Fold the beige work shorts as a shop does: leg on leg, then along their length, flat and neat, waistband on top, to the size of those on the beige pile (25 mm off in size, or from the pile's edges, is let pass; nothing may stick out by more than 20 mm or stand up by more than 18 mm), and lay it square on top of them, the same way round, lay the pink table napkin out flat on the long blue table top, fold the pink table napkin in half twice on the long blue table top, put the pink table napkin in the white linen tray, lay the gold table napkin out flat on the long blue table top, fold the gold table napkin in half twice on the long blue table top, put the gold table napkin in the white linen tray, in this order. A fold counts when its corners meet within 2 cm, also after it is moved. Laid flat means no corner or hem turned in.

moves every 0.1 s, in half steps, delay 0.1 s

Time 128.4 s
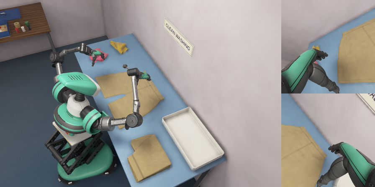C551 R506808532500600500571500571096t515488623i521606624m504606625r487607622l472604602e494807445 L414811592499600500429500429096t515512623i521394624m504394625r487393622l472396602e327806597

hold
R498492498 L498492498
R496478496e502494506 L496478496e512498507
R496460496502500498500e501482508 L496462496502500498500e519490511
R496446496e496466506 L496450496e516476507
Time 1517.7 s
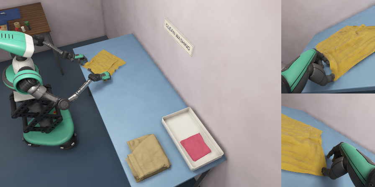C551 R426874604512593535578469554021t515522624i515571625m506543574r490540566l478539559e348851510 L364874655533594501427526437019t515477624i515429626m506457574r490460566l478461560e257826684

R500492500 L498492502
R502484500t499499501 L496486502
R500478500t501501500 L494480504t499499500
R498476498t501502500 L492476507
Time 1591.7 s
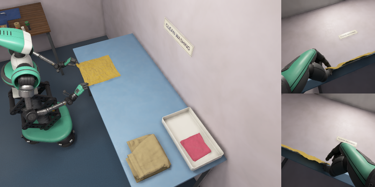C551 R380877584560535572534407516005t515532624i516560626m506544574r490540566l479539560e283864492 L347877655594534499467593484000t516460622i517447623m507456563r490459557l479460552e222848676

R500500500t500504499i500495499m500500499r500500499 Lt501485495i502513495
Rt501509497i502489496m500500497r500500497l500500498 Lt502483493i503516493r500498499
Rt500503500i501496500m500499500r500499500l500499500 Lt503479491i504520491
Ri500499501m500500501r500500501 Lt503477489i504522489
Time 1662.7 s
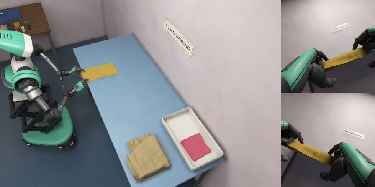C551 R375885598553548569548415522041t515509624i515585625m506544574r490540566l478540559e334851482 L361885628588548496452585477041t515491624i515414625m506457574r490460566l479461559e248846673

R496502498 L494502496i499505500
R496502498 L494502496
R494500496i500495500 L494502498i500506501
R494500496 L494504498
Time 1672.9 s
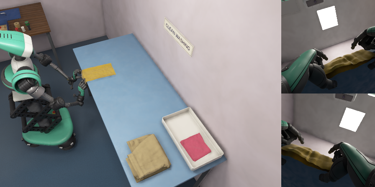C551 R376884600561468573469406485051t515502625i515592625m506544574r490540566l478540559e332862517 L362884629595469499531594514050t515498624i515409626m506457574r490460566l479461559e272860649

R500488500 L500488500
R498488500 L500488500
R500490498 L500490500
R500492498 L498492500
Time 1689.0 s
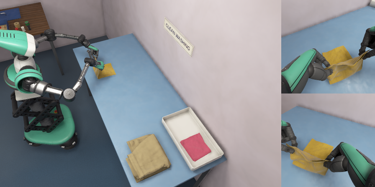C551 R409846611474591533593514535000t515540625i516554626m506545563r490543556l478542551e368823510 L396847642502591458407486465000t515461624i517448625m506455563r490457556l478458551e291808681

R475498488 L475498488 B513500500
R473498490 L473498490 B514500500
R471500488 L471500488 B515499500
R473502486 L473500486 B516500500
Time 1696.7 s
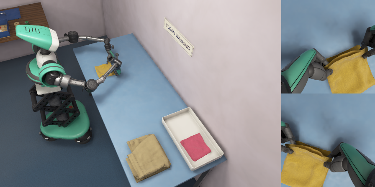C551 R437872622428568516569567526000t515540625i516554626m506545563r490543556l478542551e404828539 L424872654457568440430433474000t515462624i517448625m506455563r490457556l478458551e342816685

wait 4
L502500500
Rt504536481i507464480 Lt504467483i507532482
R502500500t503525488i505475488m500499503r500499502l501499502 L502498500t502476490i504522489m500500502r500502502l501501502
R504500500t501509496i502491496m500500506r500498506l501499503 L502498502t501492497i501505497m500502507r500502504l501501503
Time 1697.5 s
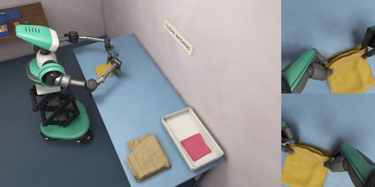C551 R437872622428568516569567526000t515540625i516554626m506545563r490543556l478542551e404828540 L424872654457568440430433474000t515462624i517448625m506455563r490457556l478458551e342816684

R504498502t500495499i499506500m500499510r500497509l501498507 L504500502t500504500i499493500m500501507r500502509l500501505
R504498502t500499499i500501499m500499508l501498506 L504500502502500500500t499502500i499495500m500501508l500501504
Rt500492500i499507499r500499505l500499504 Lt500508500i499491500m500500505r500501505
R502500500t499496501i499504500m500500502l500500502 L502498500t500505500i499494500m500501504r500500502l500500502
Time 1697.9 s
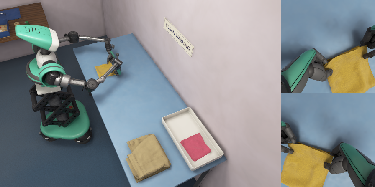C551 R438872623428568516569567526000t515538624i516556626m506543572r490540564l479539557e404828540 L425872654457568440430433473000t515463624i516444625m506456570r490459564l478460556e343816683

Rt500494500i499506500 Lt500504500m500500502l500500502
Rt500497500l500500501 L502498500r500500501
hold
L500500500l501500501
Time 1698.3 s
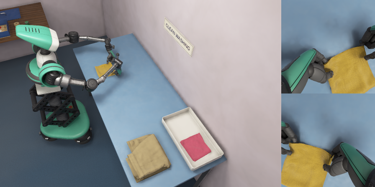C551 R439872623428568516569567526005t515532624i515561625m507543574r490540566l479539559e404828541 L425872655457568441430433473006t515468624i515438625m506456574r490459566l478460558e343816683

hold
hold
Ll500501501
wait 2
R502498502t500499500 L500498500t500501500
R504498502i500501500 L502498502i500499500
R504498502 L504498502
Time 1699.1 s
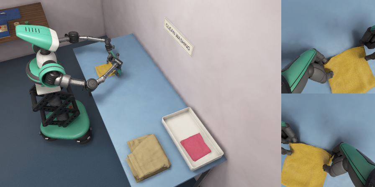C551 R439872623428568516569567526007t515532624i515562625m507544574r490540566l479539559e404828541 L425872655457568441430433473006t515468624i515438625m506456575r490460566l479461560e343816683

R506498502t500498500i500502500 L506498502t500502500i500498500
R508496503 L508496501
R508496503t500498500i500502500 L508496503t500502500i499497500
R508498503 L508496503
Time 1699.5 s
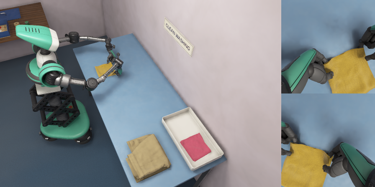C551 R440872623428568516569567526009t515530624i515563625m507544574r490540566l479539559e404827542 L427872655457568441430433473009t515470624i516437625m506456575r490460566l479461560e345815682

R508498503500498498500t500498500i499502500 L508496503498500500500t500501500
R510496503 L508496503t500501500
R510496503i499502500 L508498503t500502500i500498500
R510496503t500499500i500501500 L508496503
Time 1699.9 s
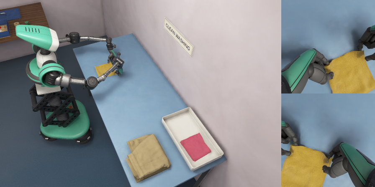C551 R442872624428568516569567527012t515528624i515565625m507544574r490540566l479539559e405826545 L428871656457568440431433474011t515472624i515435625m506456575r490460566l479461560e347815680

R508496505502500496500t500499500i500502500 L508496503502498498500
R508496503502502494500 L508496503504498494500
R508496501504502494500t500498500 L508496503504500494500t501501500i500498500
R508496503504500494500 L508496501502500494500
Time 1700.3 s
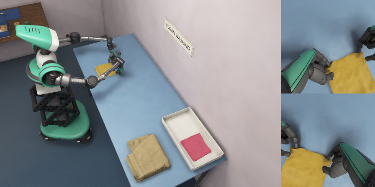C551 R444871625430570516571565527014t515527624i515567625m507544574r490540566l479539559e405825546 L430871657459569441429435472013t515473624i515434625m506456575r490460566l479461560e348814679

R508496503504500494500i500501500 L508496501501500492500t500502500
R508496503502500494500 L508496503503500492500
R508496503502500494500t500499500i500502500 L508494503504500494500i500499500
R506494504504500494500 L508494503502500494500
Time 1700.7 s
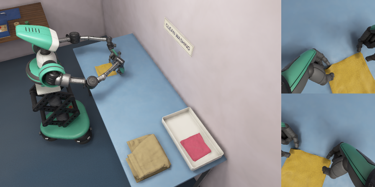C551 R447870626433572518574561528015t515526624i515568625m507544574r490540566l479539559e405825545 L432870657463572442426439472016t515475624i515432625m506456575r490460566l479461560e347814679

R506496502504500494500 L506496504502500496500
R504498502 L504498502502500496500
R502498502500500498500 L502498500
R500498500500500498500
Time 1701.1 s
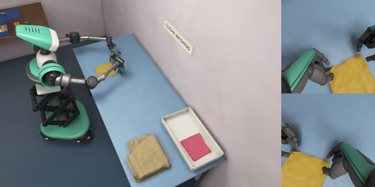C551 R448870626436574519576558529017t514525624i515569625m507544574r490540566l479539559e405825545 L434870658465574443424442471016t515475624i515431625m506456575r490460566l479461560e347814680

R500498500
hold
hold
hold
R498494500502498496500 L502494502502498496500
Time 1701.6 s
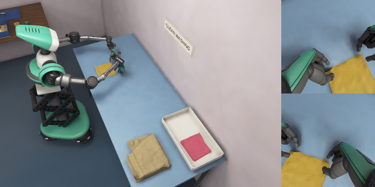C551 R448870626437575519577557529017t514525624i515569625m507544574r490540566l479539559e405825545 L434870658465575443424442471016t515475624i515431625m506456575r490460566l479461560e347814680

R498486500504496494500e503494486 L502486502504496494500
R500478500505496490500 L502478502505494490500
R500474500507494486500 L500472502507494486500
R498472500507492484500 L500470500509492481500
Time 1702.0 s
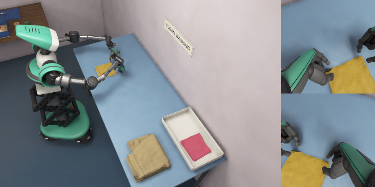C551 R448868626439577519578554532017t514525624i515569625m507544574r490540566l479539559e406824542 L435868658469576444423445468016t515475624i515431625m506456575r490460566l479461560e344813683

R500470500509490481500 L500470500509490479500e466486536
R502474500509490479500 L498476500509490479500
R502482500511490481500 L496480500511490479500
R502490502513486483500 L496488498511488483500
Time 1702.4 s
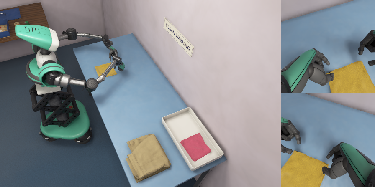C551 R449862627449584520582540540017t514525624i515569625m507544574r490540566l479539559e406824537 L435862659485584448418460459016t515475624i515431625m506456575r490460566l479461560e338811690

R500494504513484487500 L496494496511484487500
R500498504513484489500 L496496496513482489500
R500498506513482489500 L496496498513482489500
R503498508515482489500 L496496498513484489500
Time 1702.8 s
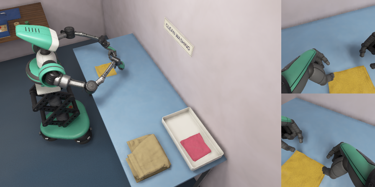C551 R449861627456587523581527552017t514525624i515569625m507544574r490540566l479539559e405826533 L435861658500589455419473447016t515475624i515431625m506456575r490460566l479461560e333810694

R503498512515482489500 L494498498513484489500
R503498514513484489500 L492498497515482489500
R503498516513484489500 L492498497515482489500
R503498516515482489500 L494498496513482489500
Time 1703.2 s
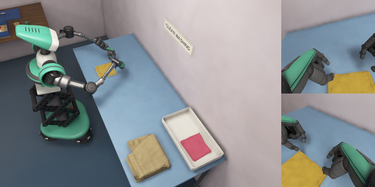C551 R450860630459588526576516563017t514525624i515569625m507544574r490540566l479539559e404828532 L434860658511592463424484437016t515475624i515431625m506456575r490460566l479461560e331809695

R503498518515482489500 L492500499513482489500
R503498522515482489500 L492500497515482489500e504496498
R504500524513482489500 L490498497515482489500e506496498
R504500524513484489500 L492498495513484489500e508500495
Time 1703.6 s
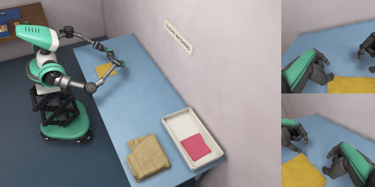C551 R451860634463588531566502575017t514525624i515569625m507544574r490540566l479539559e404830534 L433860658524594477434499425016t515475624i515431625m506456575r490460566l479461560e331809695

R504500526515484489500 L492500497513484489500
R504498526515482489500 L492498497513482489500
R504498528515482489500 L490498495513482489500
R506498528513484489500 L488500495515482489500
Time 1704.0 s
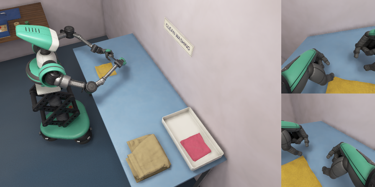C551 R452860639466587535557490581017t514525624i515569625m507544574r490540566l479539559e403832538 L432860658533594488442510419016t515475624i515431625m506456575r490460566l479461560e333810694

R506500530513484487500 L488500497515482489500
R504498532515482487500 L490500497513482489500
R504498532515482489500 L490502497513482489500
R506498532513482489500 L490502495513482489500
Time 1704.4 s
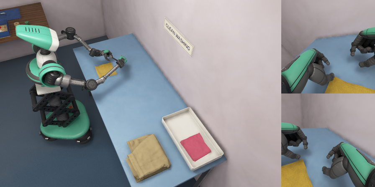C551 R453860645469586539545477586017t514525624i515569625m507544574r490540566l479539559e402832546 L430860658541591503455523414016t515475624i515431625m506456575r490460566l479461560e336812691

R506500532513484489500 L490500497513482489500
R506500528513484489500 L490500497513484491500e521502481
R506500524511486491500 L492502497512486493500
R503498520508490493500 L494500498510490493500
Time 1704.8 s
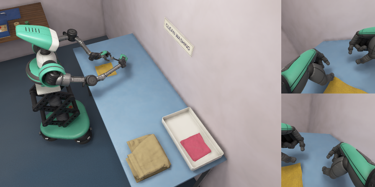C551 R455860653470584544530464588017t514525624i515569625m507544574r490540566l479539559e401828556 L428860658547586519470536412016t515475624i515431625m506456575r490460566l479461560e340813688

R501500514506494494500 L496500498506494496500
L496500498
R500498502
R500498500500500500500
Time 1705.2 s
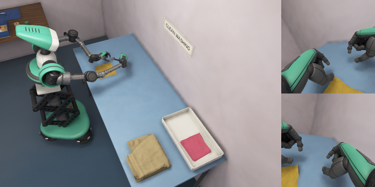C551 R455860656471583547524459588017t514525624i515569625m507544574r490540566l479539559e400825562 L427860658549583525476541412016t515475624i515431625m506456575r490460566l479461560e341814686

hold
hold
B499500500
B491497500
R500500498 B476493500
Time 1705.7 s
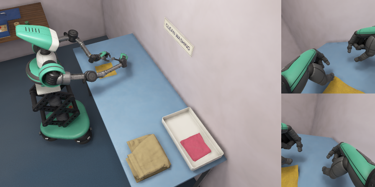C551 R455860656471583547524459588017t514525624i515569625m507544574r490540566l479539559e400824562 L427860658549584525476541412016t515475624i515431625m506456575r490460566l479461560e341814686

L496494496 B461489500
L489488491502498498500 B453486500
B452486500
B459488501
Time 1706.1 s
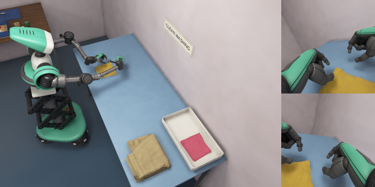C551 R445860646471583547524459588017t514525624i515569625m507544574r490540566l479539559e389824553 L416860649549583525476541412016t515475624i515431625m506456575r490460566l479461560e331814676

L506506506 B474492500
B490497500
hold
R506506506
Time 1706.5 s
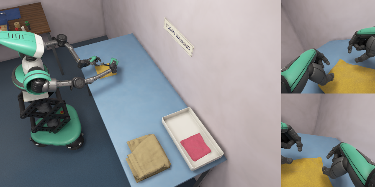C551 R434859637471583547524459588017t514525624i515569625m507544574r490540566l479539559e379824544 L405859639549583526477541412016t515475624i515431625m506456575r490460566l479461560e321814667

hold
hold
hold
hold
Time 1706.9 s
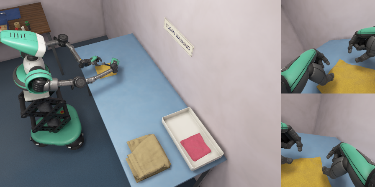C551 R435860638471583547524459588017t514525624i515569625m507544574r490540566l479539559e380824545 L406860641549583526477541412016t515475624i515431625m506456575r490460566l479461560e321814668

hold
hold
hold
R498502498 L498502498
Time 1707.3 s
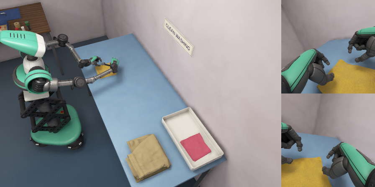C551 R435860638471583547524459588017t514525624i515569625m507544574r490540566l479539559e380824545 L406860641549583526477541412016t515475624i515431625m506456575r490460566l479461560e321814668

R500508498500502500500 L500508500500502500500
R500514500500504500500 L500514500500504500500
R500518500500506500500 L500518500500506500500
R500522498500508500500 L500524498500508500500
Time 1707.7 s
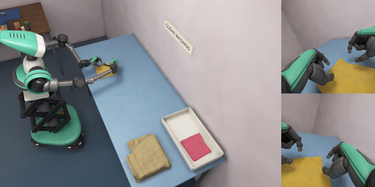C551 R435862638471583547525459588017t514525624i515569625m507544574r490540566l479539559e379825544 L406862640549583525475541412016t515475624i515431625m506456575r490460566l479461560e321815668

R500526498500508500500 L500526498500508500500
R500526498500508500500 L498526500500508500500
R500526498500508500500 L498526500500508500500
R500524498500506500500 L500524500500508500500
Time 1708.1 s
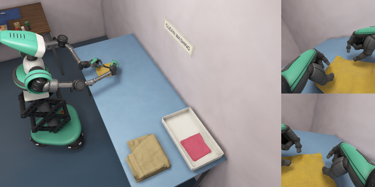C551 R435867638474584548530459586017t514525624i515569625m507544574r490540566l479539559e378830542 L406867640550583522470541414016t515475624i515431625m506456575r490460566l479461560e319817669

R500520500500506500500 L500520500500506500500
R500514500500506500500 L500516500500504500500e498498502
R500512498 L500512498500504500500
L500504498
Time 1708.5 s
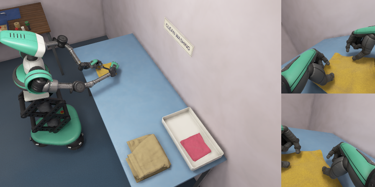C551 R435871638476584549533459585017t514525624i515569625m507544574r490540566l479539559e377833541 L407871640551583520467541415016t515475624i515431625m506456575r490460566l479461560e318818669

hold
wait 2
R500500500 L500500500
L502502500
R498500500 L502504498
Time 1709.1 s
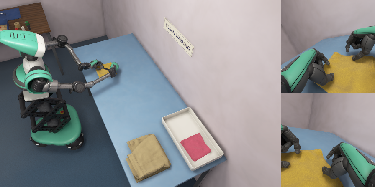C551 R435872638476584550534459585017t514525624i515569625m507544574r490540566l479539559e377834541 L407872640552583519466541415016t515475624i515431625m506456575r490460566l479461560e318818669

R498500500 L500504498
R500502500 L500504498
hold
L500502498
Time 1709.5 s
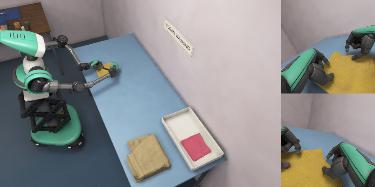C551 R435873638476584550534459585017t514525624i515569625m507544574r490540566l479539559e377834541 L407873640552583519466541415016t515475624i515431625m506456575r490460566l479461560e318819669

R498500500 L500504500
L500502500
hold
hold
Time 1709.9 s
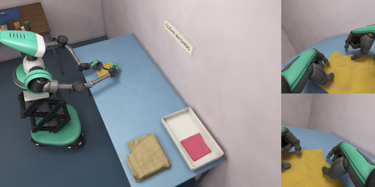C551 R435873638476584550534459585017t514525624i515569625m507544574r490540566l479539559e377834541 L407874639552583519466541415016t515475624i515431625m506456575r490460566l479461560e319819669

hold
L502502500t500502501
R500502500
L500504498
hold
Lt499503501
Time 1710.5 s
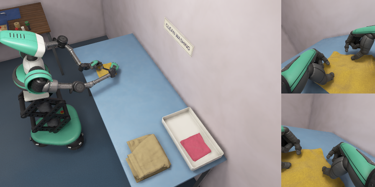C551 R435873638476584550534459585017t514525624i515569625m507544574r490540566l479539559e377834541 L407874639552583519466541415015t515474624i515431625m506456575r490460566l479461560e319819669

Lt499504501
Lt499505501
hold
R500500500 Lt499506500
hold
R500502500 Lt499507500
hold
R498502500
Lt499507501
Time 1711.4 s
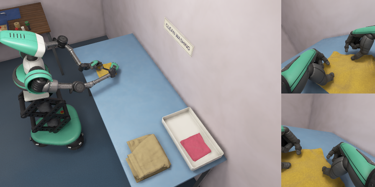C551 R435873638476584550534459585017t514525624i515569625m507544574r490540566l479539559e377834541 L407874639552583519466541415016t515474624i515431625m506456575r490460566l479461560e319819669

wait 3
Lt498507502
R500502500
hold
hold
Rt501499500 Lt498508501
hold
Lt498508500
hold
Rt500499501
R500502500 Lt498508501
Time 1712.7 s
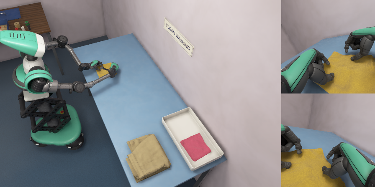C551 R435874638476584550534459585017t515525624i515569625m507544574r490540566l479539559e377834541 L407874639552583519466541415016t515475624i515431625m506456575r490460566l479461560e319819669

hold
hold
Rt500498500
Rt500497500
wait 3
R500502498500504500500t500497501 L500504500500502500500
R499502492500506500500 L500504500500506500500
R499502486500510500500 L500504498500510500500
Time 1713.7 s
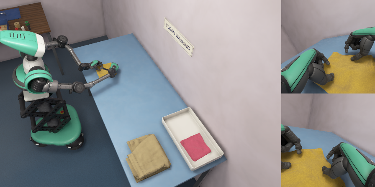C551 R435874638477584550536459584016t515526624i515569625m507544574r490540566l479539559e376835540 L407874640552583519465541416017t515476625i515431625m506456575r490460566l479461560e318819669

R497502484502514500500t499496500 L500504496500514502500
R497502480500516500500t499496500 L500504496500518502500
R494502476500518502500 L498504496500520500500
R494502476500520502500t498495500 L498504496500520500500
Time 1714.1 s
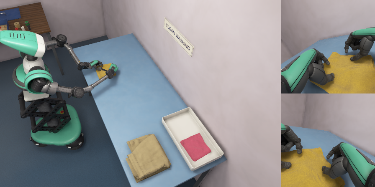C551 R434874634482584552544460580017t516525624i515569625m507544574r490540566l479539559e376840532 L407874639553584513456540420017t515476625i515431625m506456575r490460566l479461560e316818671

R494504476500520500500 L500504498502520500500t498507500
R494504476500520500500t498495501 L500504498502520500500
R494504476500520500500 L500504496500520500500t498506500
R492504476500520500500t498495501 L500504496500520502500
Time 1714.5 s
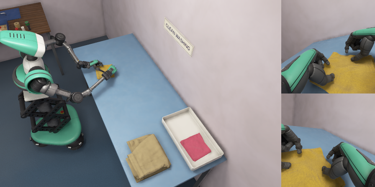C551 R434874630489584554554459574017t516525624i515569625m507544574r490540566l479539559e374845521 L407874638555583507447541426018t515477624i515431625m506456575r490460566l479461560e312816675

R492504476500518500500 L500504496500520502500
R492506476500518500500t497494501 L500502496500520500500t498505501
R492506476500520500500 L502502496500520500500t498504501
R493506478500518500500 L502504496500518500500
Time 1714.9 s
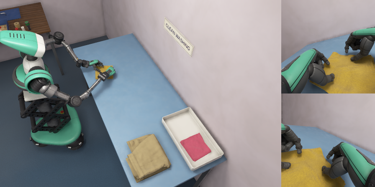C551 R432874625498583555564459565016t516526624i515569625m507544574r490540566l479539559e372848514 L407873637555583498436541435019t515477624i515431625m506456575r490460566l479461560e308815678

R495504480500516502500 L502504496500516500500
R497506484498512502500t497493501 L502502498500512500500t498504501
R497506488498508500500 L502502498500510500500
Lt499503500
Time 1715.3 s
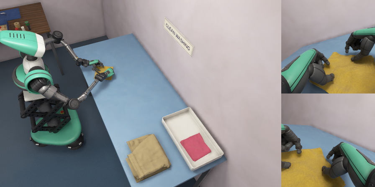C551 R431874621503583555571459558016t516526624i515569625m507544574r490540566l479539559e368852510 L408873636555583492430541442018t514477625i515431625m506456575r490460566l479461560e306814680

R500506496500502500500t497492501
hold
Rt496492500 Lt500503500
R500506500
Re519480487
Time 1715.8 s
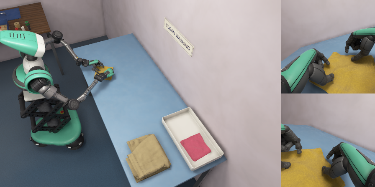C551 R431874621504583555571459557017t516525625i515569625m507544574r490540566l479539559e367853510 L408873636554583491429541443018t514476624i515431625m506456575r490460566l479461560e305814680

Re538456473 Lt500502501
Rt497492501e544444471
Re541444477
Re537444484
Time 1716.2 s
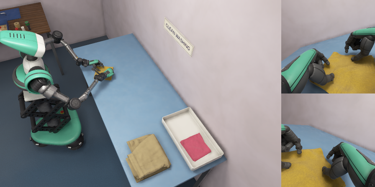C551 R431874621504583555571459557017t515525624i515569625m507544574r490540566l479539559e373845506 L408874636554583491429541443017t515476624i515431625m506456575r490460566l479461560e305814680

Re533444488 Lt500502500
Re532446492
Re528448496
Rt498493501e524450500
